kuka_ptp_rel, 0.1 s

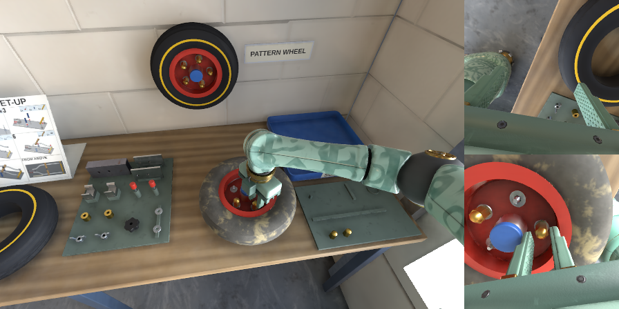R joints 61 30 -82 92 93 -101 156, 438 -131 119, 1 -1 -100, -88 -47 0, 24. L joints 92 93 -110 99 -117 83 82, 317 554 201, -1 0 -100, 98 18 -1, 96. Torso joints 458. Base. Head -9 47. Camera 110 -12 675, 67 -10 -73, -15 -99 0

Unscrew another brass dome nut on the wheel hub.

R: PTP_REL {A1 -0.60, A2 -0.29, A3 -0.05, A4 -0.86, A5 -0.87, A6 0.81, A7 -0.76}
